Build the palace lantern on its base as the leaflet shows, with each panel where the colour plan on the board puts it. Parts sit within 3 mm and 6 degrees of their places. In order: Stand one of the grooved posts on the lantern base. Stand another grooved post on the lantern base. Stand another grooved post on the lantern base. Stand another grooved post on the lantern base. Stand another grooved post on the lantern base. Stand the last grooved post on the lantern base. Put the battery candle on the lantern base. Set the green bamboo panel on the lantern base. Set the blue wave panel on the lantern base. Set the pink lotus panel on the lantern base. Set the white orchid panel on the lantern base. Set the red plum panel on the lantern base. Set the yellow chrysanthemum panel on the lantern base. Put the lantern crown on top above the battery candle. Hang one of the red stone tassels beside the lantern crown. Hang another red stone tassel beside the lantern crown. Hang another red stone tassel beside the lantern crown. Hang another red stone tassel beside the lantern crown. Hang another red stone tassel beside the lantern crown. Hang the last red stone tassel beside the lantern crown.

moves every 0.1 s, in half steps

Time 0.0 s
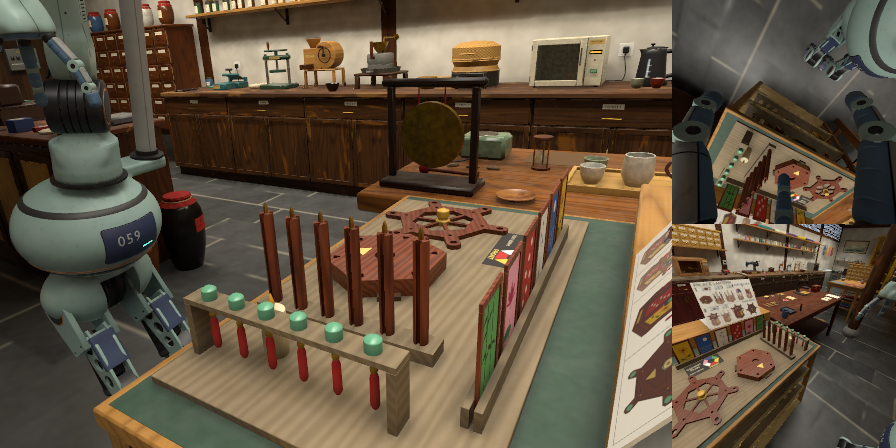C521 R385516435500600499549501587142t500418647i571541647m429541647e364434517

Rt500501500i499500500m501500500
R504504501500504500500t500512500i490494500m510494500
R512510502500512500500
R520518502500522500500t500511499i491495499m509495499
R526526503500530500500t500507499i491495499m509495499
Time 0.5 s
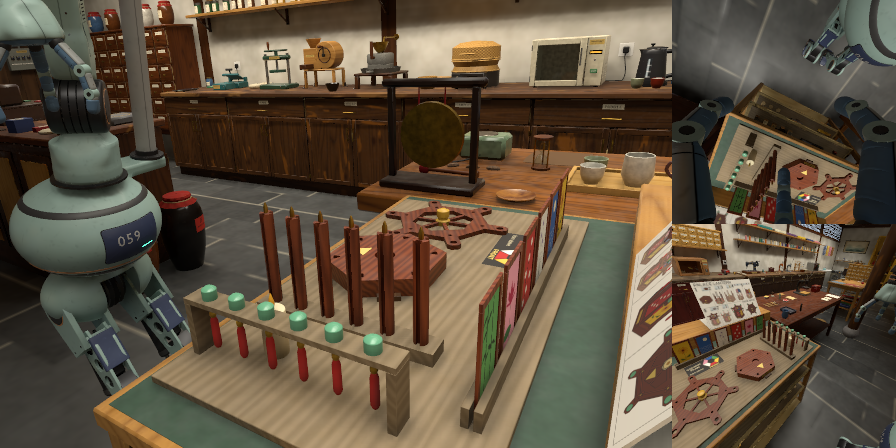C521 R388519436500600499559501581122t500431647i560534647m440534647e364434517

R532530504500532500500t500506500i490495500m510495500
R532530504500534500500t500505500i490494500m510494500
R532530504500534500500t500506500i489494500m511494500
R532530503500534500500t500507500i490494500m510494500
R532528503500534498500t500508500i490494500m510494500
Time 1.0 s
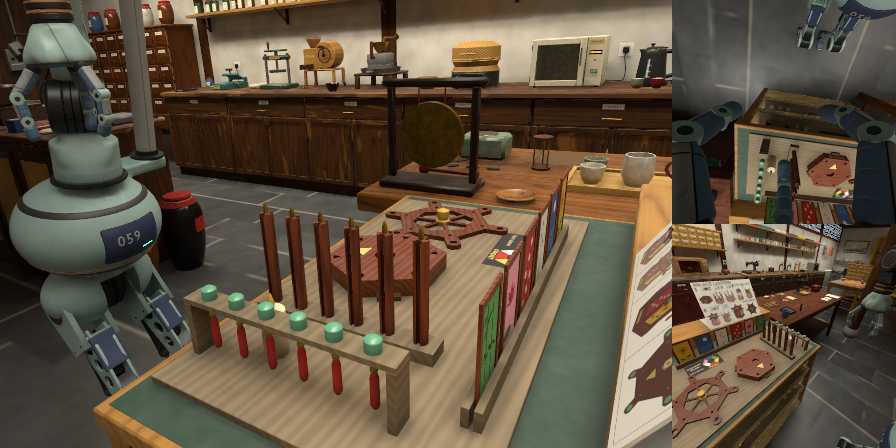C521 R397527437499600499582501558092t500441646i544526647m456526647e366434512

R532528504500534498500t500508500i490494500m510494500
R532530504500534500500t500509500i490494500m510494500
R532530504500534500500t500509500i490494500m510494500
R532530504500534500500t500510500i490494500m510494500
R532530504500534498500t500512500i490494500m510494500
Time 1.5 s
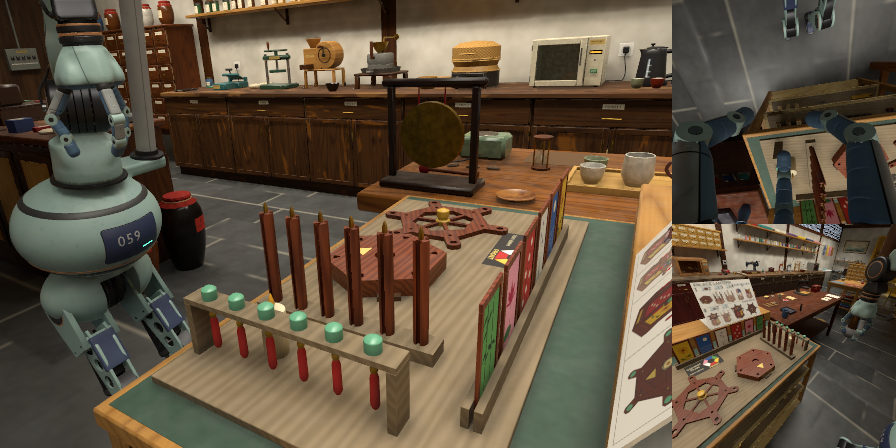C521 R406535438499600500596501529060t500455647i530517647m470517647e369435508

R532530504500534498500t500512500i490494500m510494500
R532528503500534500500t500512500i495497500m504497500
R528526504500530500500t500512500i496498500m504498500
R522520502500524500500t500501499i498499499m503499499
R512512502500514498500t500506498i488493496m512493496
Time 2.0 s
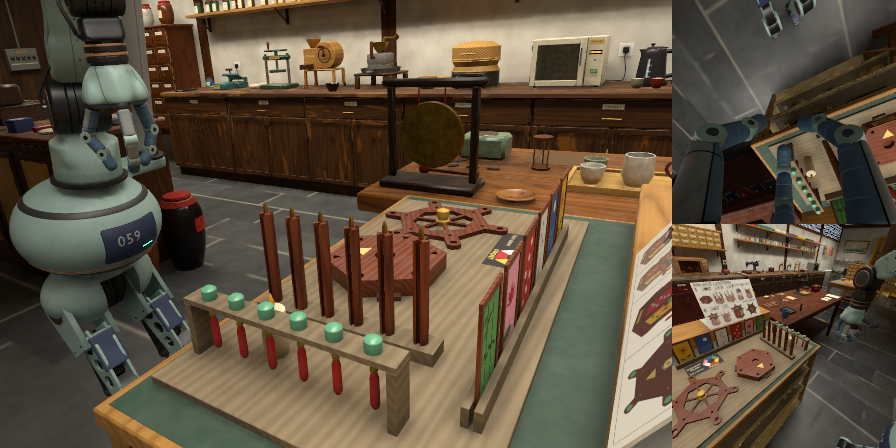C521 R413542439499600500600501502039t500469646i522513646m478513646e373437503

Rt500505500i499499500m501499500
R500500500t500510498i490494496m509494496
R500500500500500500500t500517494i482490490m518490490
Rt500501500i499500500m501500500
Rt500495503i510506504m490506504
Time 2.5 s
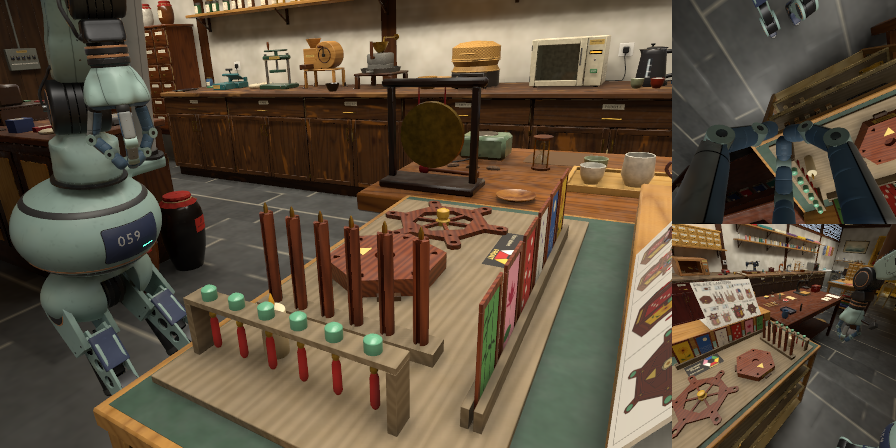C521 R413542439500600500600500501011t500482643i509505642m491505642e373437502

B504501499
B513503498
B525506497
B537509495
B548512493
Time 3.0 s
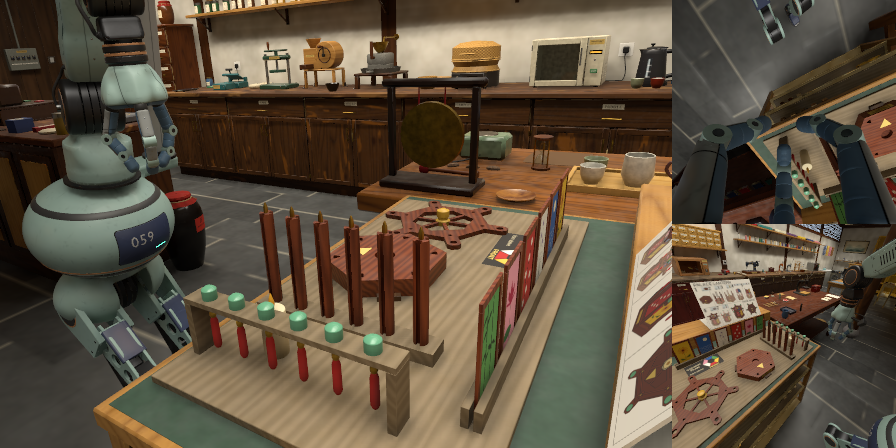C521 R424542435500600500600500500034t500475647i521512646m478512646e382437500

B555513492
B560514491
B562515491
B561515491
B558514492
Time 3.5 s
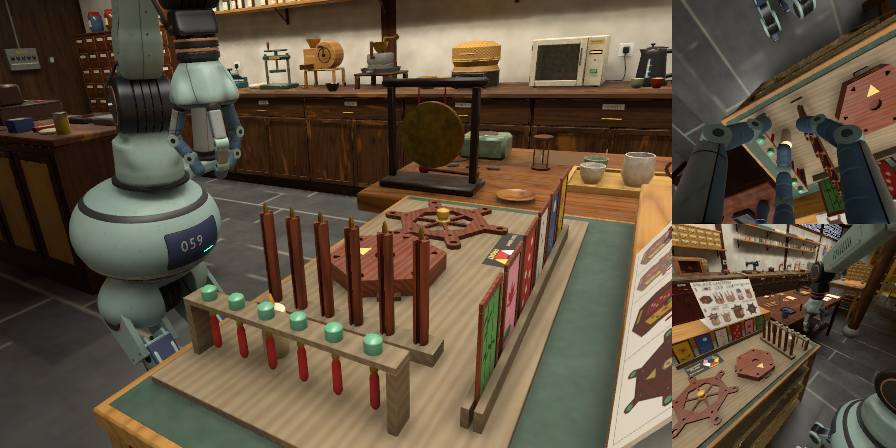C521 R454542423500600500600500497034t500475647i521512646m478512646e413437490

B551512493
B542510494
B533508495
B521505496
B508502498
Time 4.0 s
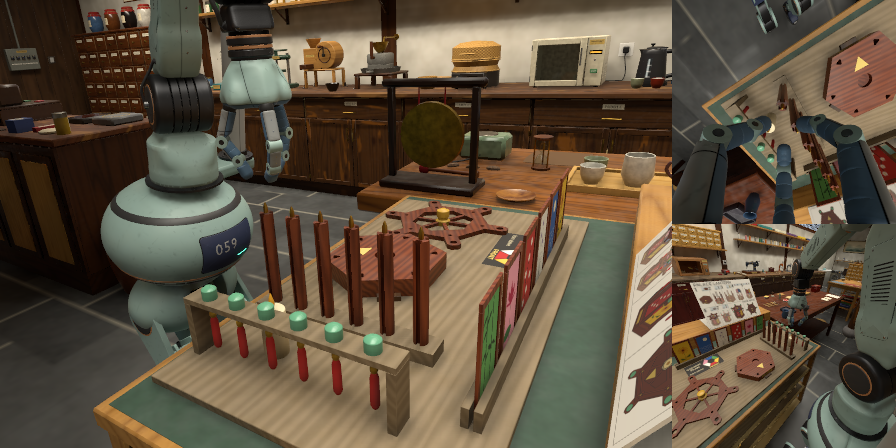C521 R471543416500600500600500495034t500475647i521512646m478512646e434437482

hold
hold
hold
hold
hold
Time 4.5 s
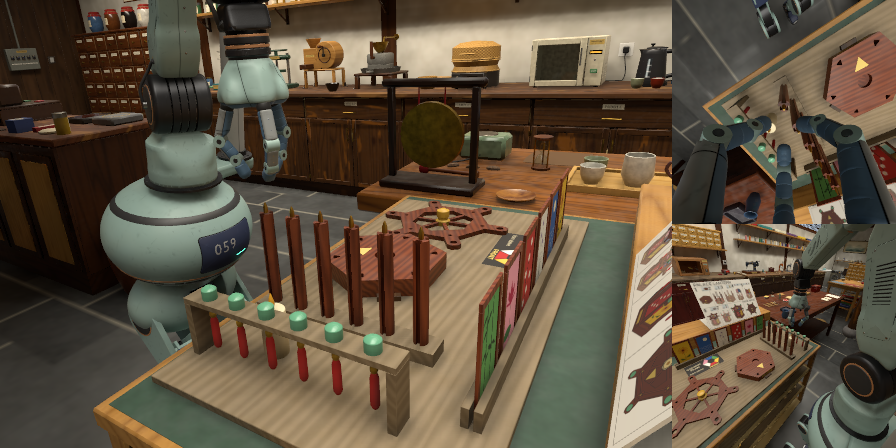C521 R470542416500600500600500495034t500475647i521512646m478512646e434437482

hold
hold
R500512502
R499528506
R496546509500498500500
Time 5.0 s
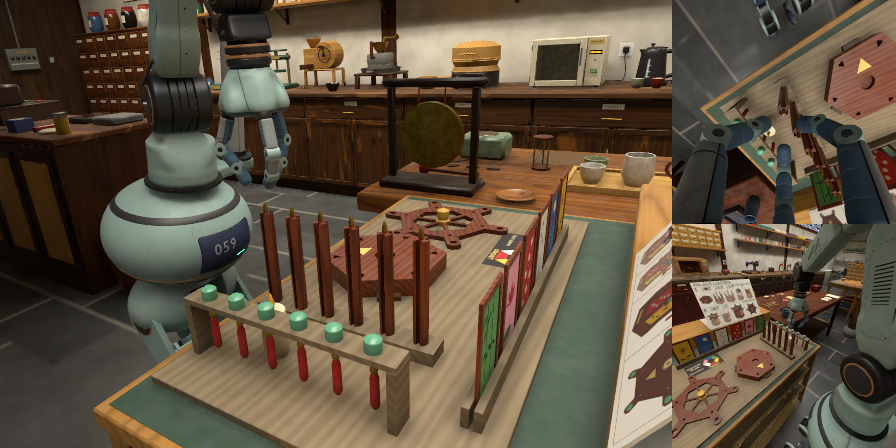C521 R470546417500600500600500495034t500475647i521512646m478512646e434437482

R496560509
R499570506
R500568502
R500554502
R500536502
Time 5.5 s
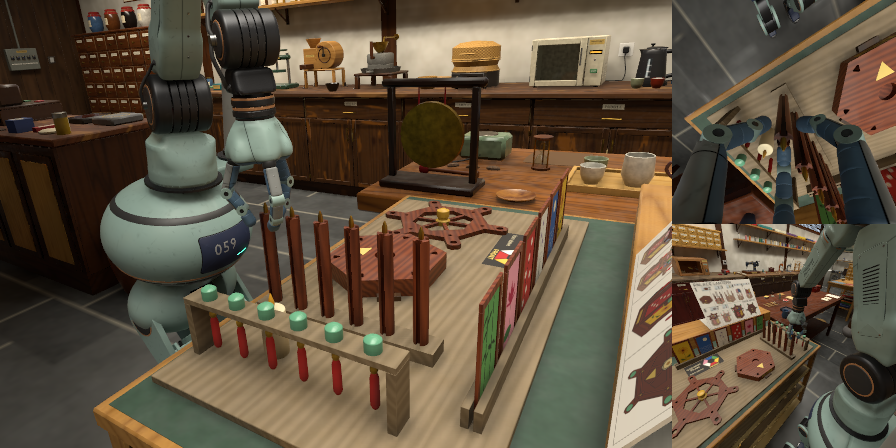C521 R469563418500600500600500496034t500475647i521512646m478512646e439440474

R500518500
hold
hold
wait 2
Rt500512500i491494501m509495501
hold
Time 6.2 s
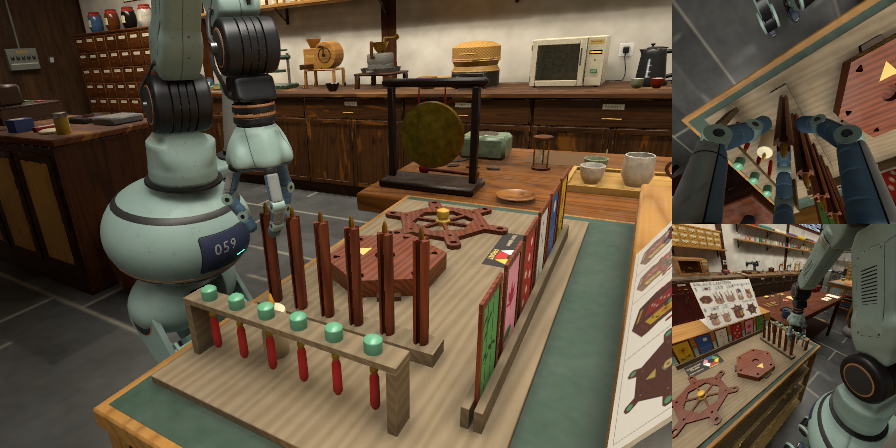C521 R469564418500600500600500496031t500477647i520512647m479512647e440441473

Rt500508500i491495500m510494500
Rt500506497i491495496m509495496
Rt500513493i483491489m517490489
Rt500519489i476487483m524487483
R500494500t500519489i476487483m524487483
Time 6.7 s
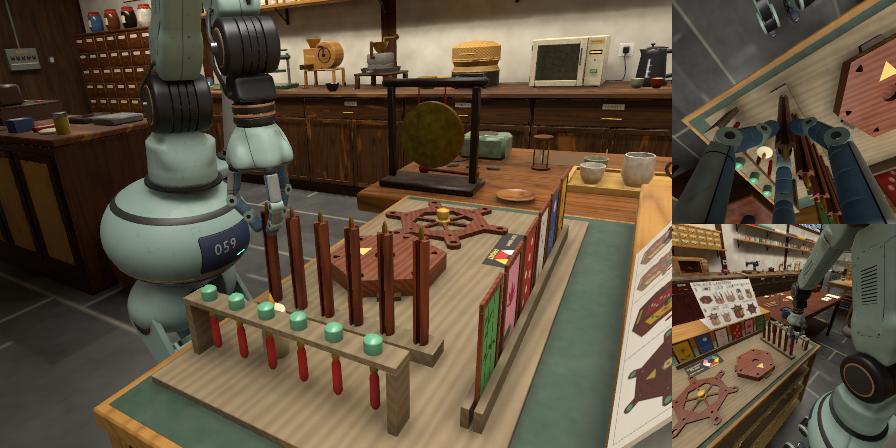C521 R469564418500600500600500496015t500486646i514507646m486508647e440441473

R500482502t500520489i475487483m525486483
R500468502i475487482m525486482
R498454500
R505444507500498500500
R516438522
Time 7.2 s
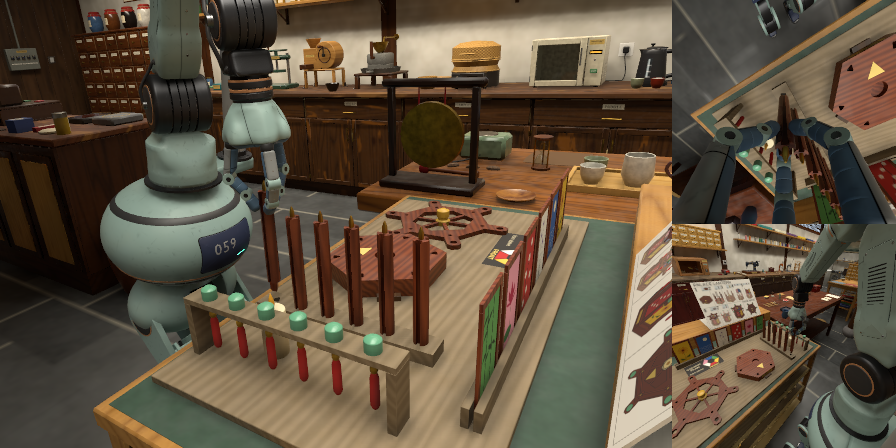C521 R469554419500600500600500496014t500486646i514507646m486508646e436438479

R532448541
R548472563
R558490577
R562498584
R560500584
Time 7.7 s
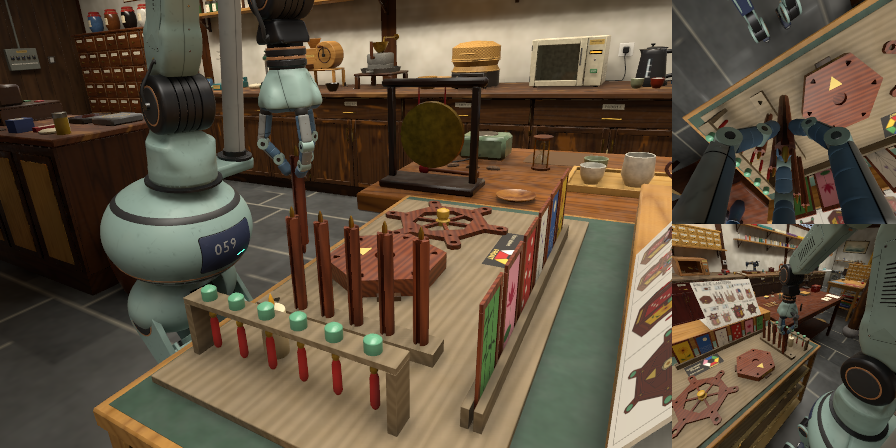C521 R482547436500600499600500497014t500486646i514507646m486508646e433436488

R562500584
R564500585
R562500584
R561502580
R555506571502500500500
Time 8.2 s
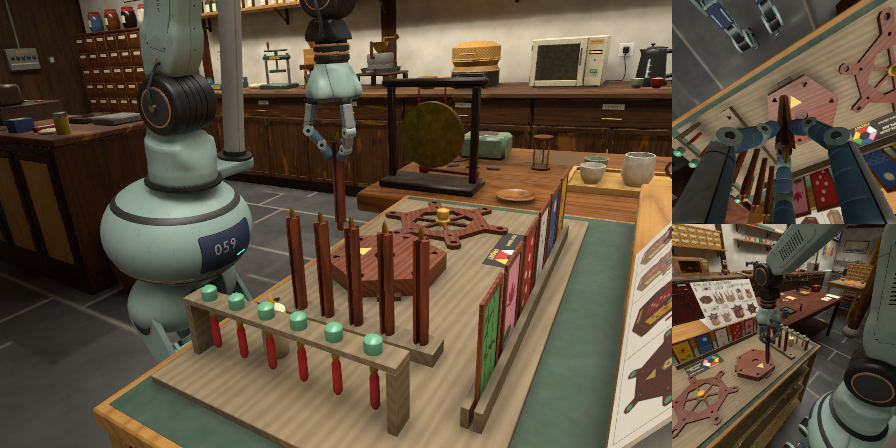C521 R499547459500600499600500496014t500486646i514507646m486508646e434435491

R543516558
R527528538
R514534519
R505532507
R502524500
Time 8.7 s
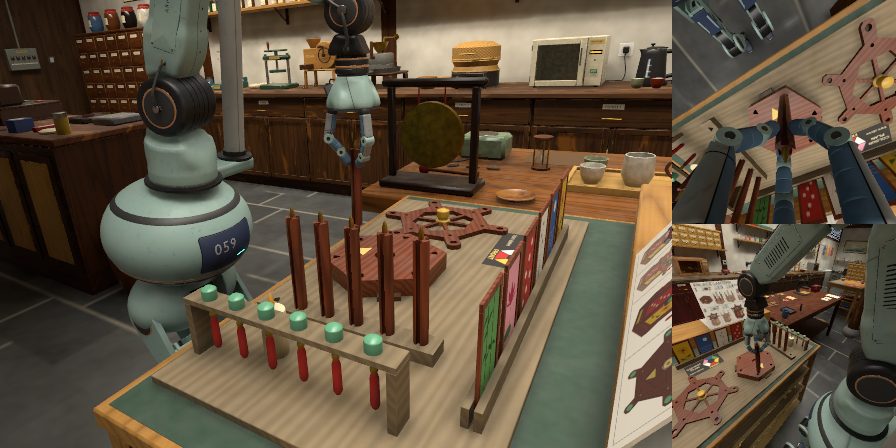C521 R505554468499600500600501496014t500486646i514507646m486508646e441437490

R500510500
hold
hold
hold
hold
R502502498500502500500
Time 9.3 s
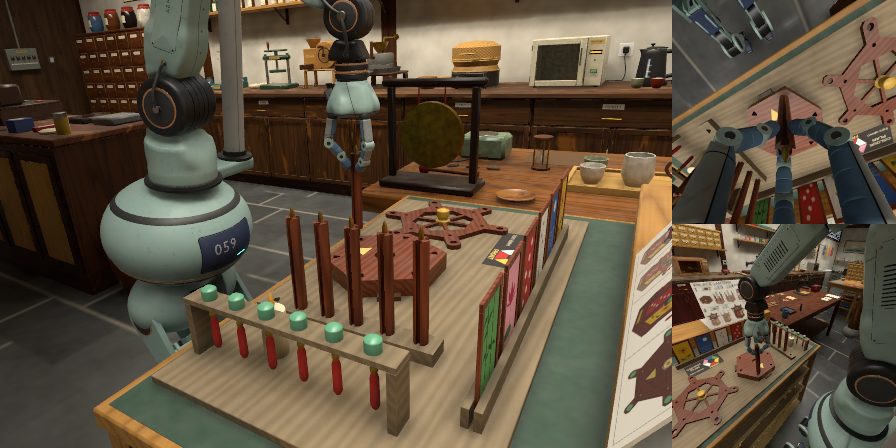C521 R505555468500600500600500496014t500486646i514507646m486508646e442438490

R507502497500506500500
R507504497
R502508498500502500500
R500510500
R500510500
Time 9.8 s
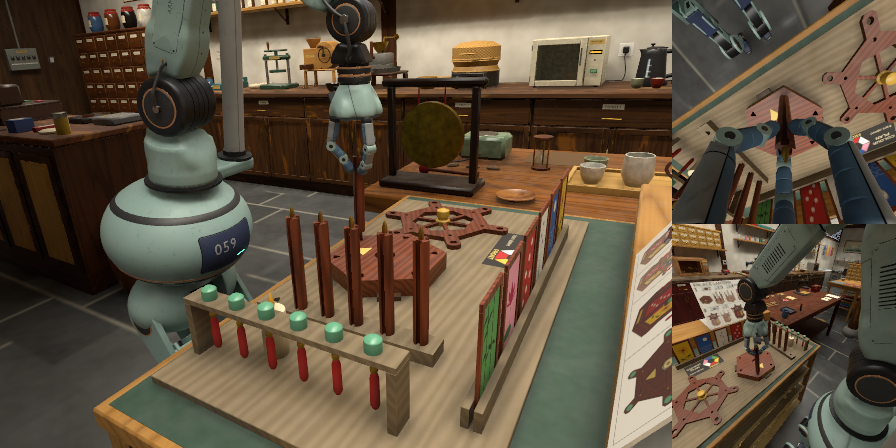C521 R506557467500600500600500493014t500486646i514507646m486508646e444438489

R500510500
R498510500498500498500
R496510501
R496510501498500498500
R498512502
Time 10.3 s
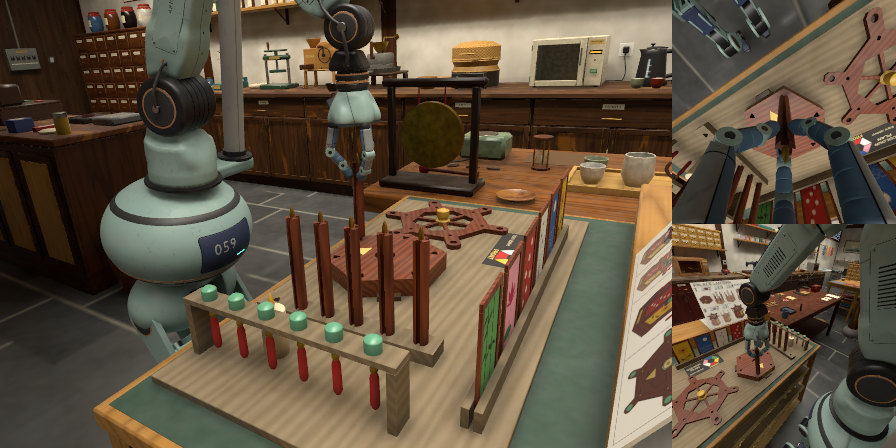C521 R506559468501600499600499493014t500486646i514507646m486508646e444438489

R500510500i474488483m525485482
R500508500
hold
hold
hold
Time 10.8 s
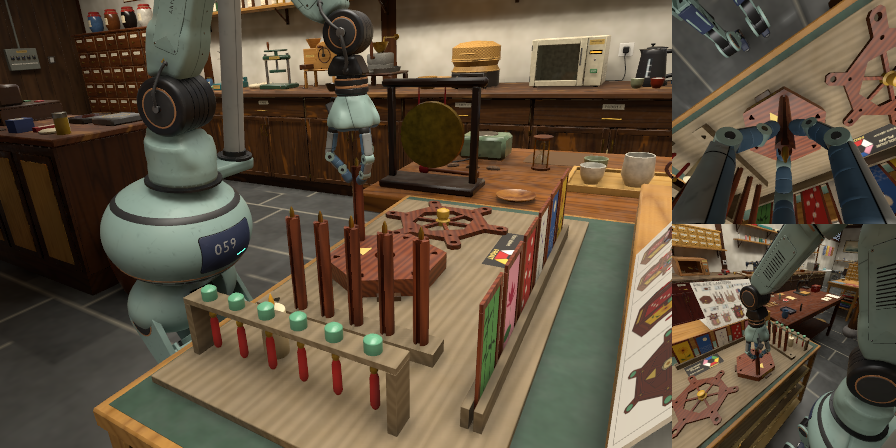C521 R506561468501600499600498493014t500486646i514507646m486508646e445439488

Rt500515492i480490488m520488487
R500498500t500505498i493497497m507496497
Rt500499500i501500500m499500500
R500494500t500497500i503501500m498501500
R500484500t500495500i504502500m496502500
R500470500t500491500i507505500m493504500
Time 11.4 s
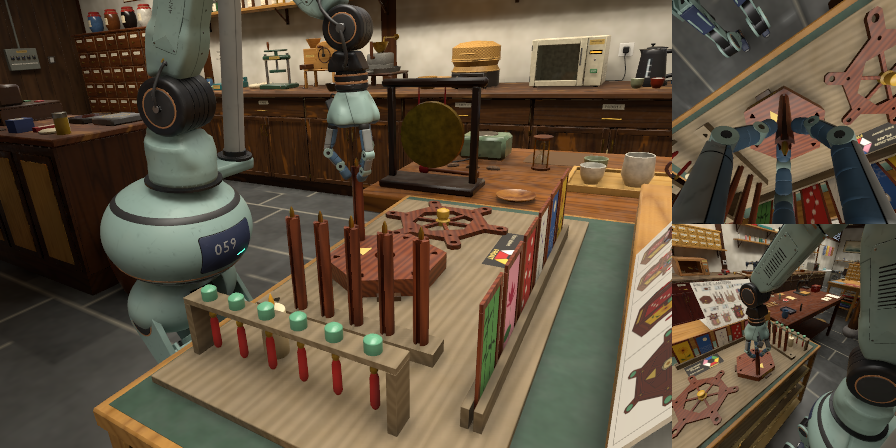C521 R506559468501600499600498493023t500482646i517509647m482509647e444438489

R500448500m494504500
R499430494i504503500m497502500
R486438467i501501500
R470460437
R460482414
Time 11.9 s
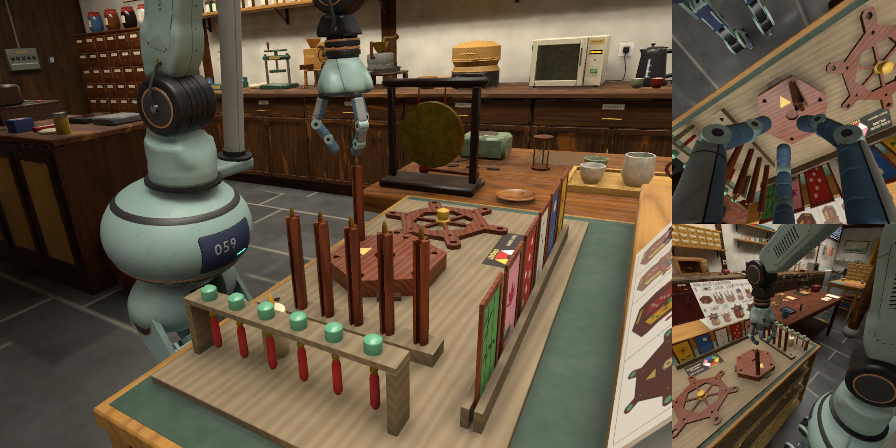C521 R501545458502600499600498493034t500475646i522513647m478512647e435436491

R455494403500498500500
R453500400
R453500400
R454502399
R454502399499498504500
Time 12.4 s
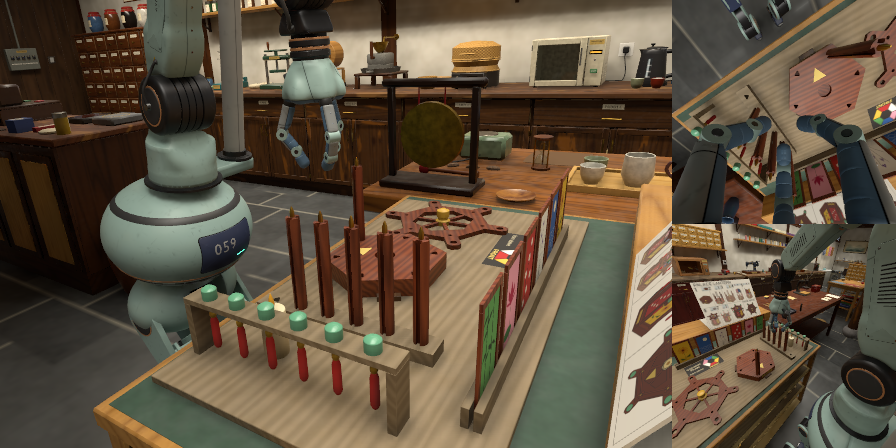C521 R489544431502600500600498495034t500475646i522513647m478512647e436437486

R454506399
R456514405498498502500
R464534425
R476556448
R489570475
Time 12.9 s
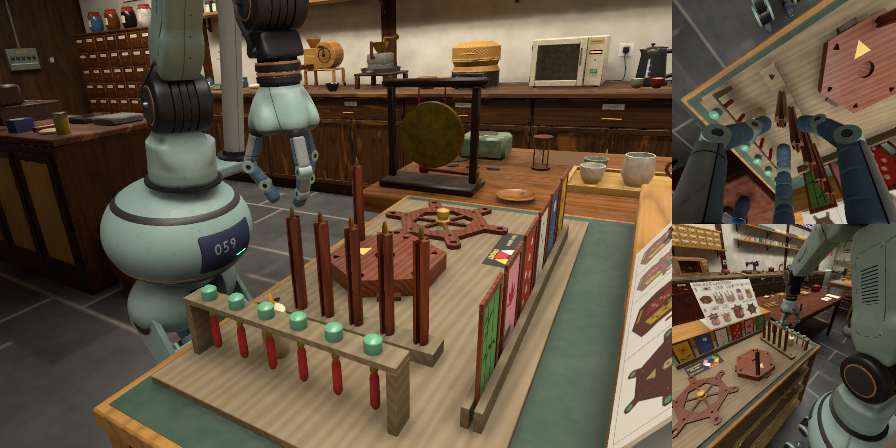C521 R480553412501600500600499496034t500475646i522513647m478512647e441441474

R497574493
R500558502
R500538502
R500518500
hold
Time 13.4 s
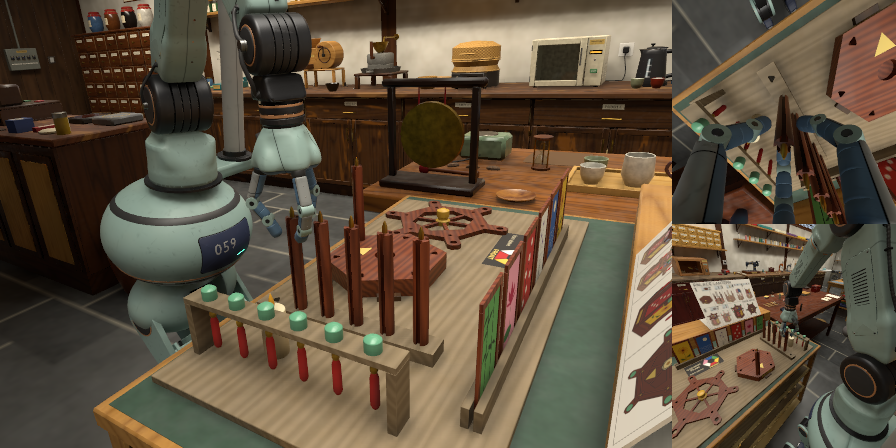C521 R480564411500600499600500496034t500475646i522513647m478512647e445445467

hold
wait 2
Rt500511500i489494500m511494500
hold
Ri492496499m507496499
Rt500505498i492496496m508496496
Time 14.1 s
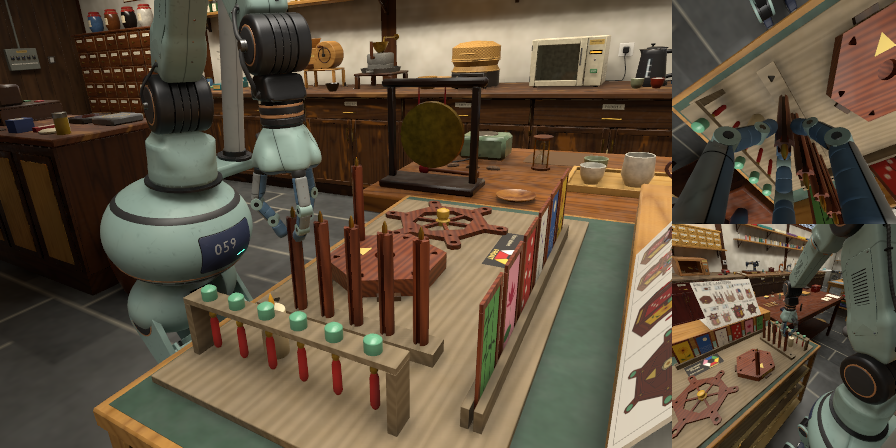C521 R480564411501600499600499496018t500483647i515509648m485508648e445445467

Rt500512493i483490489m517490489
Rt500519489i475485482m526485482
R500492500t500519489i475485482m526486482
R500480500
R500464502
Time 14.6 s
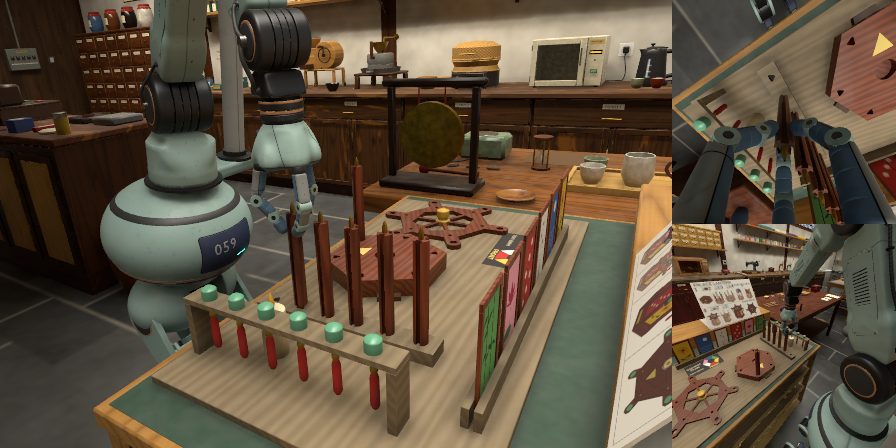C521 R480562411501600499600499496015t500485646i514508646m487507646e444444468

R500448502
R505440507500498500500
R517444518500494500500
R530456533500486500500
R540476545500474500500
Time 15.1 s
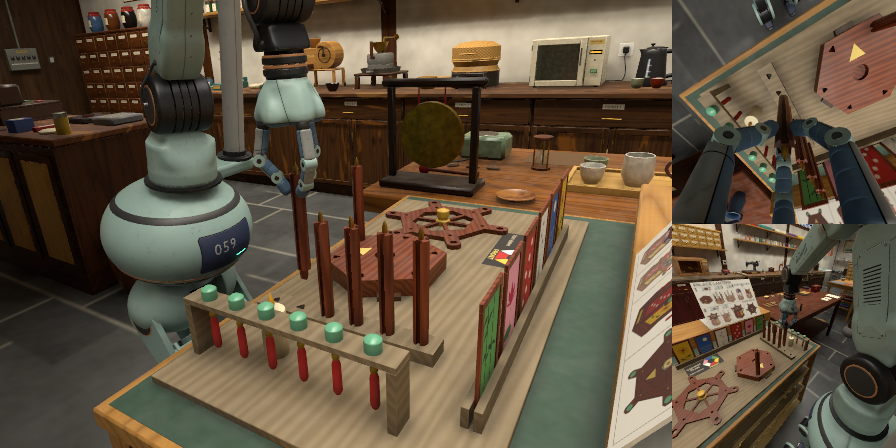C521 R483548415501600499600499501015t500485646i514508646m487507646e440440476

R550490555502466500500
R557498563502462500500
R560500565500462500500
R561500570500462500500
R561498570502462500500
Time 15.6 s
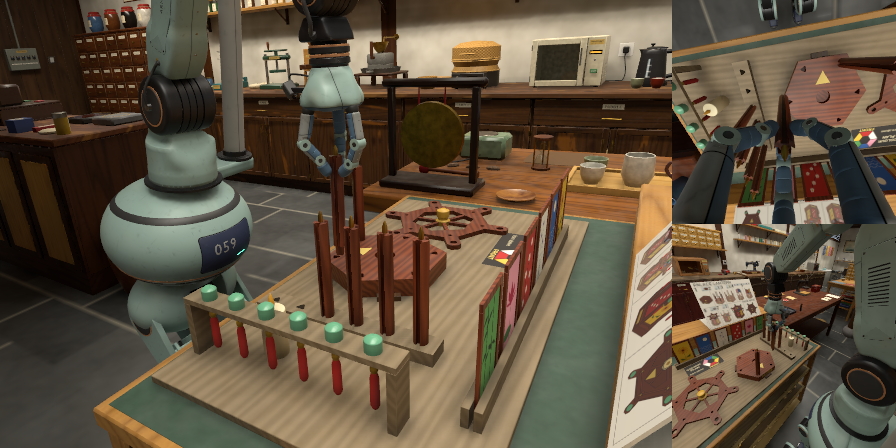C521 R498547432500600499594500534015t500485646i514508646m487507646e442439482

R561498570502462498500
R562500568500462498500
R562500568500462498500
R560500567502464498500
R560500567502464500500
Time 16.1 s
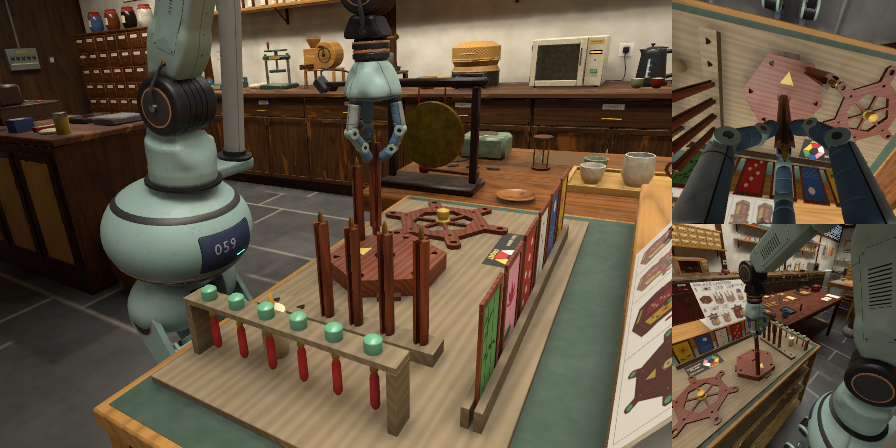C521 R514547451500600499576500565015t500485646i514508646m487507646e447440485

R560502567500462500500
R555504560500462498500
R543512548502470498500
R530526533502484498500
R518534520500492498500
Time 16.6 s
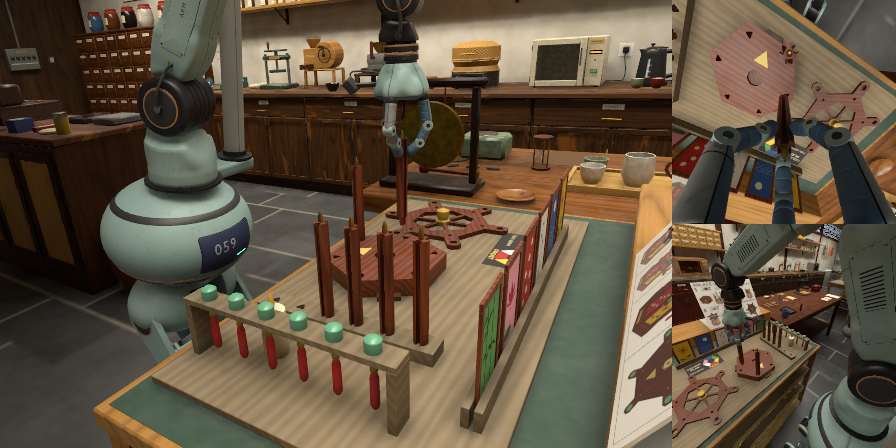C521 R527550466500600499555500584015t500485645i514508646m487507646e455443487

R507534507
R500524502
hold
hold
hold
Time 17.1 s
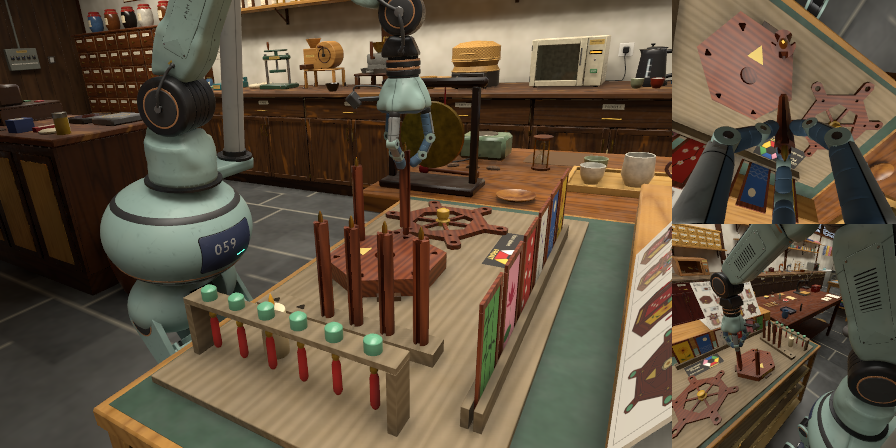C521 R528555467501600499554500584015t500485645i514508646m487507646e458444486

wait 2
R500502500
R502504500500498500500
R502508500
R502510500
R500510500
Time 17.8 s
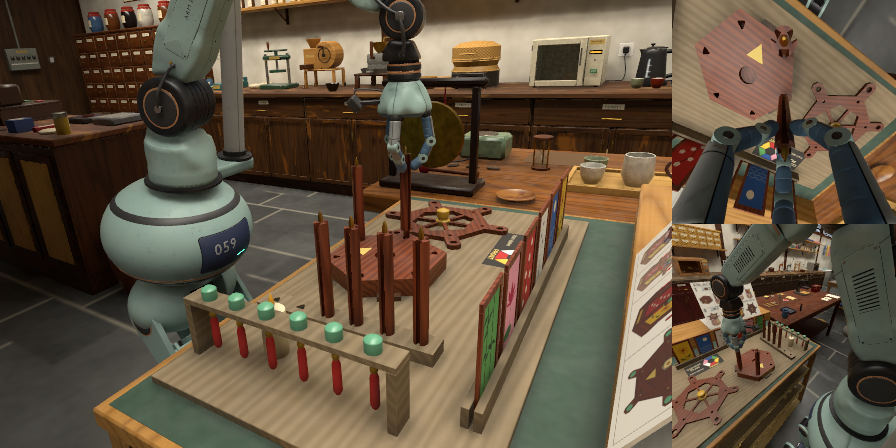C521 R529557467501600499553500585015t500485645i514508646m487507646e459445486

R500510500
R500510500
R498510498
R498510498502500498500
R498510498
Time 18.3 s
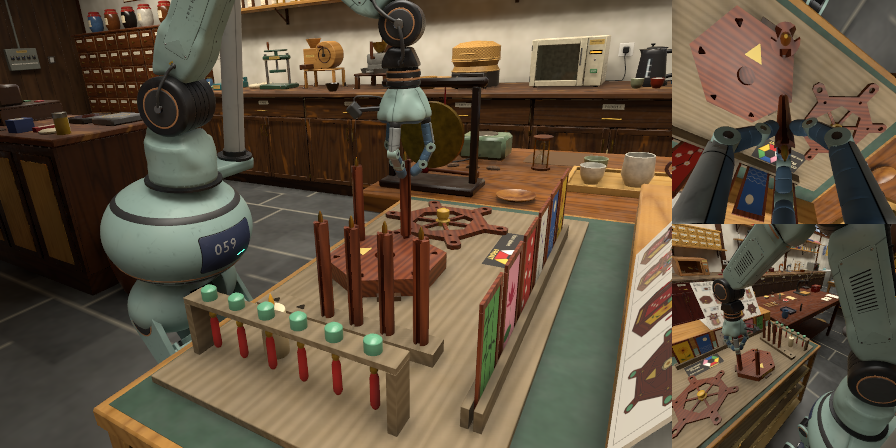C521 R528559467502600500553499585015t500485645i514508646m487507646e460446485

R498510498
R498512500
Ri476485483m525488483
R500504500
R500500500
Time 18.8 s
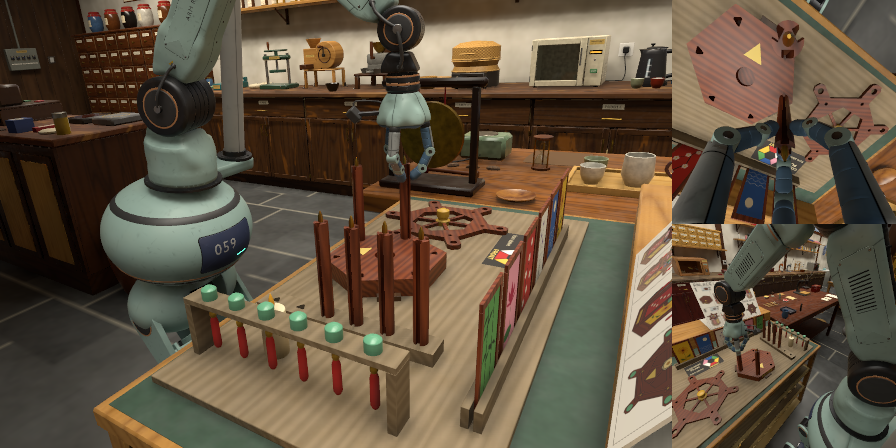C521 R528561466502600500553499585015t500485645i514508646m487508646e461446485

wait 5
Rt500511495i486491492m515493492
R500498500t500501500i498499500m502499500
Rt500498500i502501500m498501500
R500496500t500496500i503502500m497502500
R500484502t500493499i506504499m493504499
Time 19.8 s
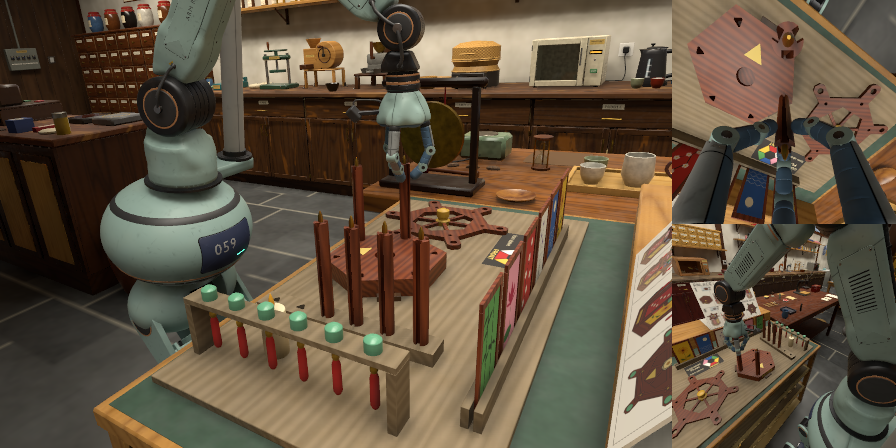C521 R528560466502600500553499585020t500482646i516509647m485509647e460446485

R500468500t500492500i507504500m493504500
R500446500t500495500i505503500m495503500
R498430498t500498501i502501500
R488440481500506500500
R476464460500514500500
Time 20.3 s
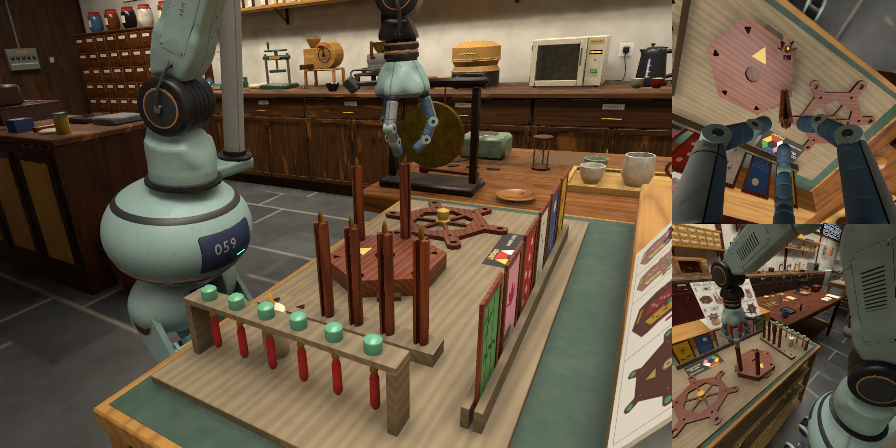C521 R527547465502600500554499584034t500475646i522513646m479512646e453442487

R468482446500526500500
R463494439500534502500
R458498434500536502500
R454500427500538502500
R452500425500538500500
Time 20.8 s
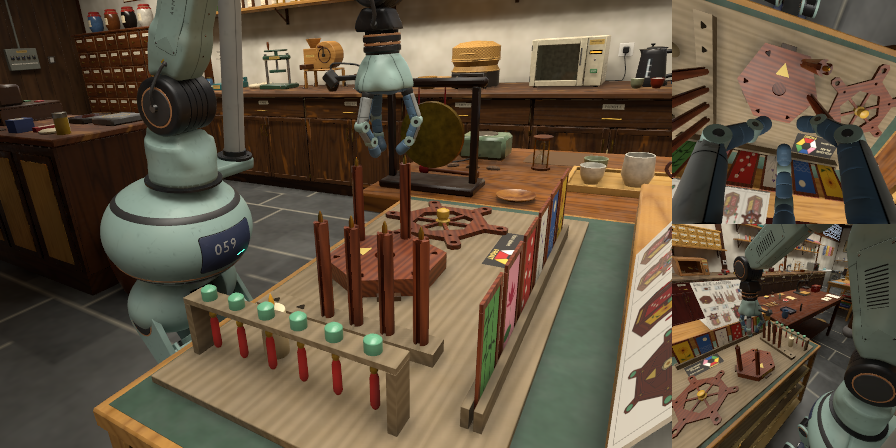C521 R517544448502600500577499564034t500475647i522513646m479513646e448441484

R453500423500538500500
R453500423500538502500
R454500425500536502500
R454500425498538502500
R452502425498538502500
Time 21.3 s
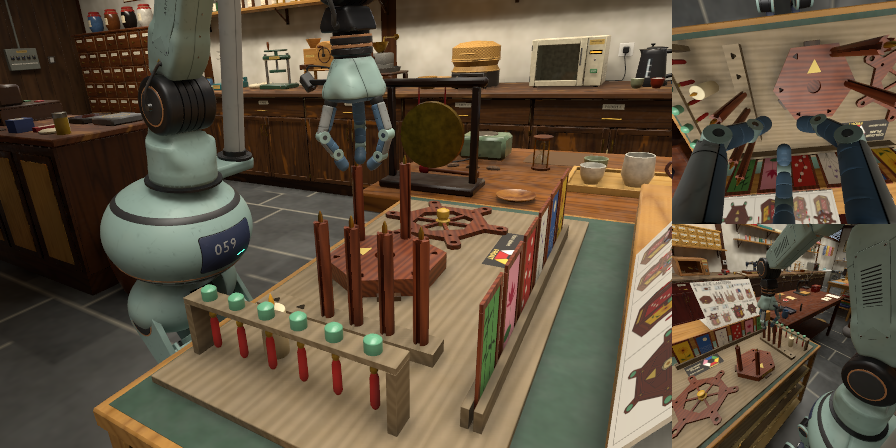C521 R504544427502600500594498533034t500475647i522513646m479513646e446441478

R454502427500536502500
R455502430500536502500
R462504437500538502500
R468510446498536502500
R474532458498522502500
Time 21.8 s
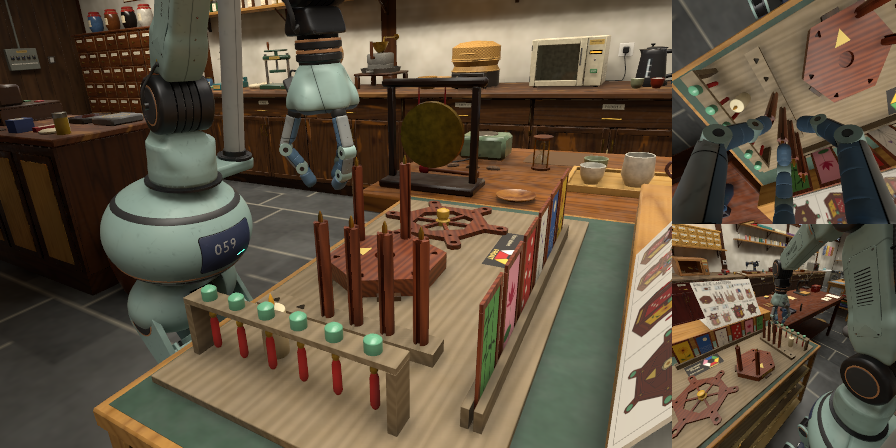C521 R493545409501600500600499499034t500475647i522513646m478513646e445444471

R480554467
R490568482
R497570495
R500558502
R500536502
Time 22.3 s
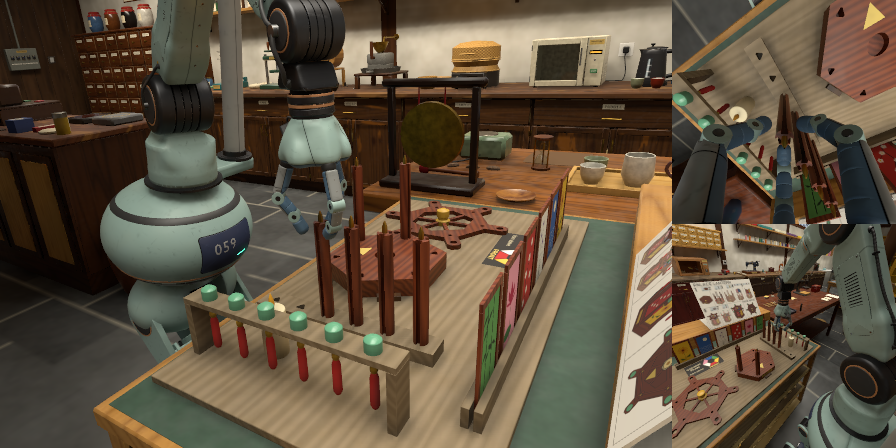C521 R490562405500600499600500496034t500475647i522513646m478513646e450449463

R500518500
hold
hold
hold
hold
Rt500512500i490494500m510494500
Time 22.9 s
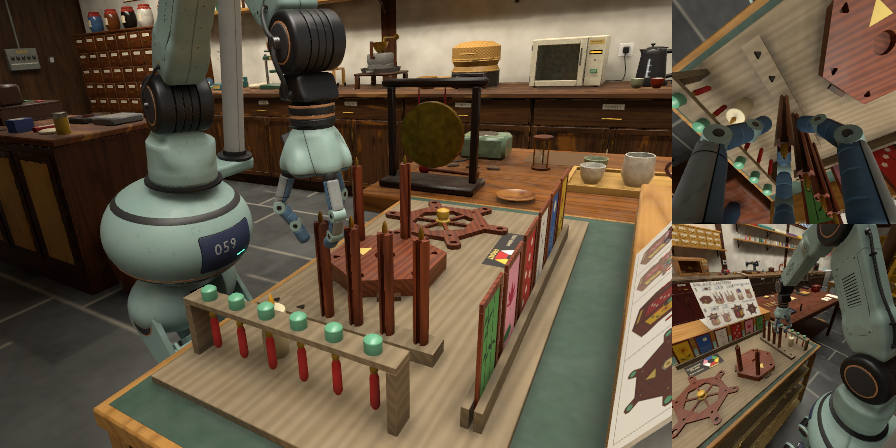C521 R490564405500600499600500496034t500476647i522512646m479512646e450449462

hold
Rt500508500i490494500m509494500
Rt500505498i493496497m507496497
Rt500512493i484491490m516491490
Rt500520488i476487483m524487482
R500494502m524487483
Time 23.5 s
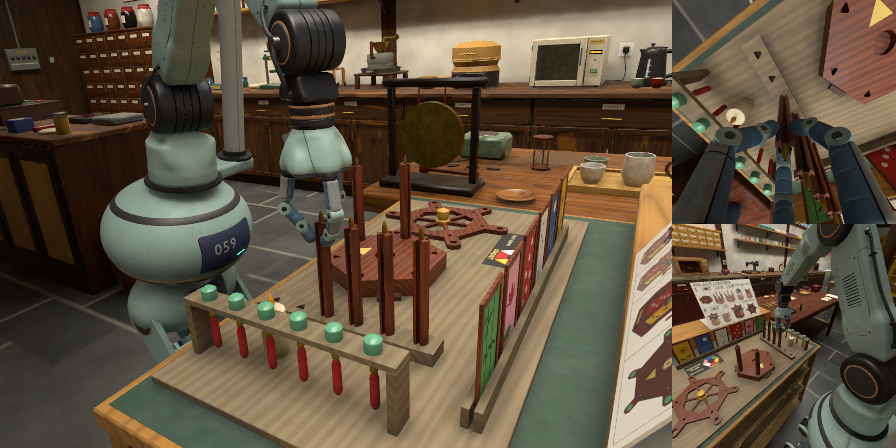C521 R490564405500600499600500496015t500486646i514508646m486507646e450449462

R500482502i476487483m524487483
R500466500i476486483
R500452498
R509442506
R524438521
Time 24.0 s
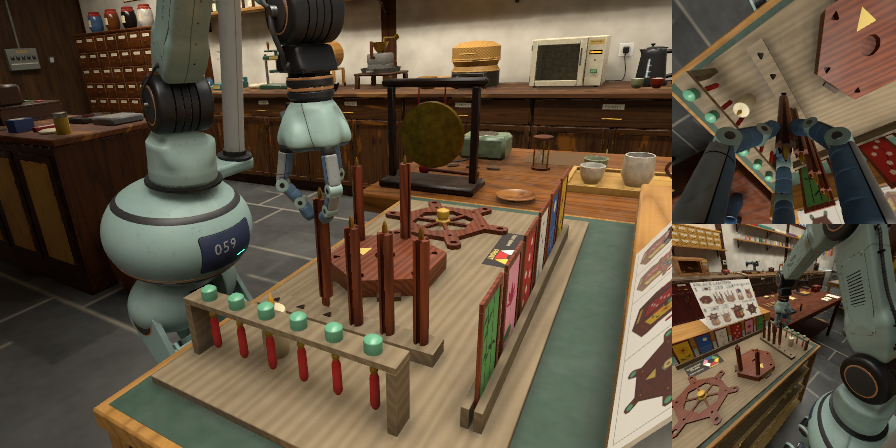C521 R491554405500600499600500496015t500486646i514508646m486507646e448446466

R545450538
R566472555
R578490565
R580498569
R580500569
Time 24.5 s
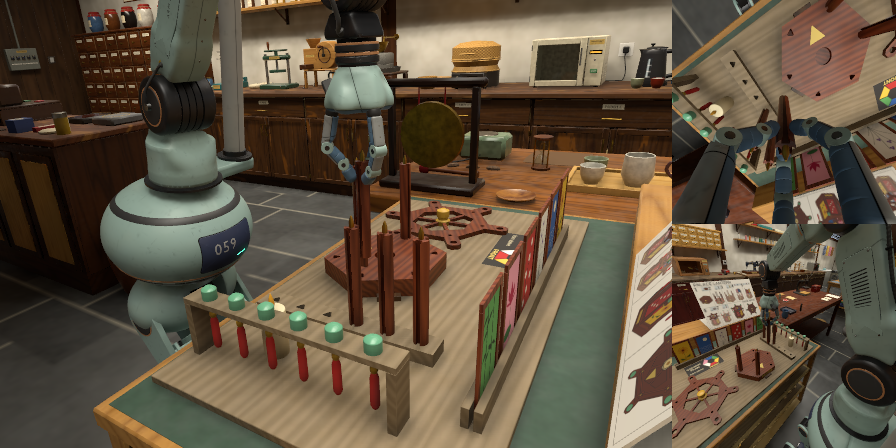C521 R508547420500600499600500496015t500486646i514508646m486507646e451445473

R582500570
R582500568
R582500570
R576502567
R571504560
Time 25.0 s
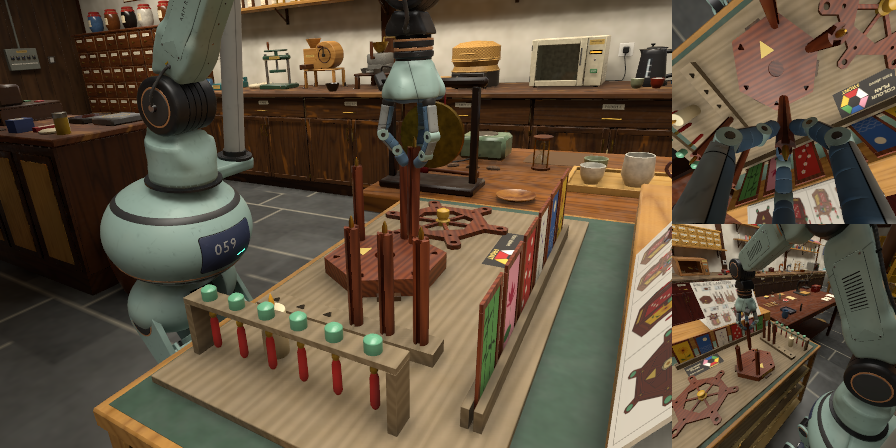C521 R529547439500600499600500496015t500486646i514508646m486507646e460448477

R556514546
R536526532
R519532516
R507532506
R502524500
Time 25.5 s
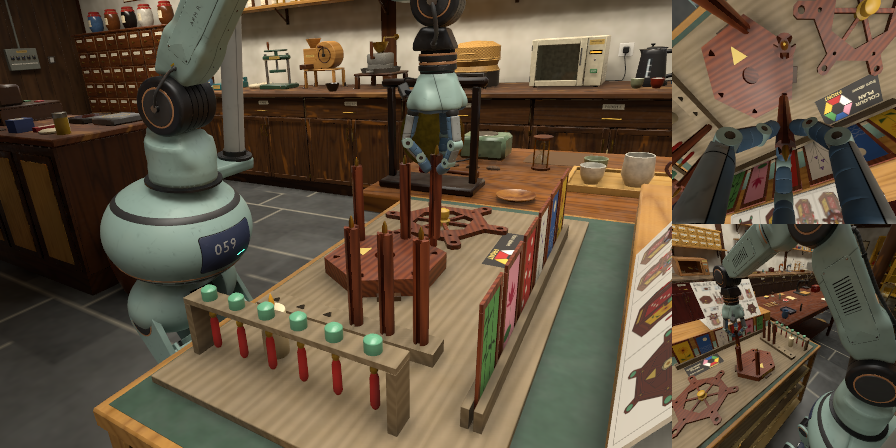C521 R539553447500600499600500496015t500486646i514508646m486507646e467452478

hold
hold
hold
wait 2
R500502500
R500504500500498500500
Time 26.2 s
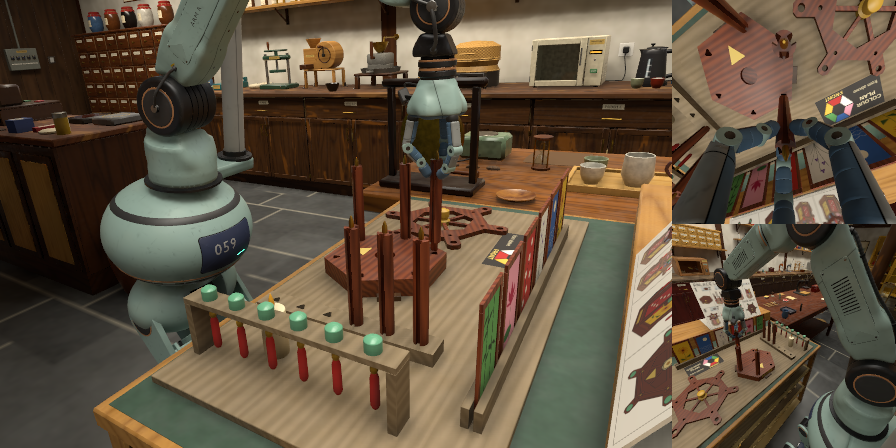C521 R539555447501600499600499496015t500486646i514508646m486507646e467453478

R500508500
R500510500
R500510502i475486482m525488483
R500510502
R500510500
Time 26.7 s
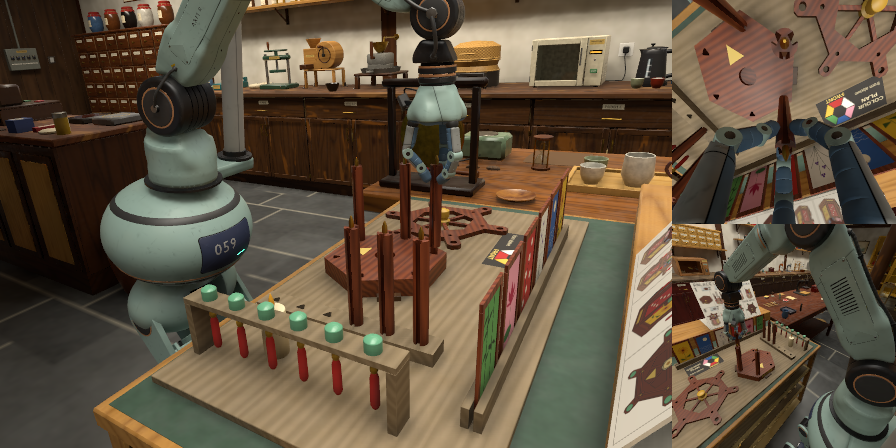C521 R539557447501600499600499497015t500486646i514508646m486508646e468453477

R498510498500500498500
R496510499
R496510499500500498500
R498510500500500498500
R498510500
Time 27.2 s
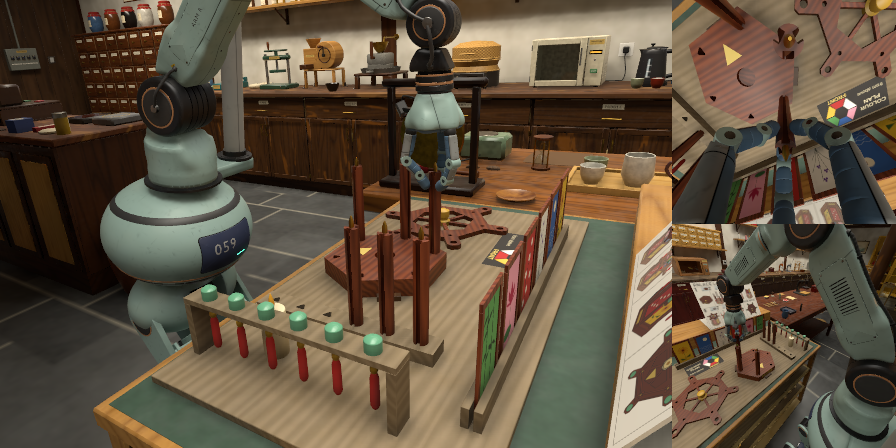C521 R538560447502600500600498497015t500486646i514508646m486508646e468454477

R500508500
R500504500
hold
R500500500
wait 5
Rt500509495i486493492m513493493
R500498500t500499500i499500500m501500500
Rt500498500i502501500m498501500
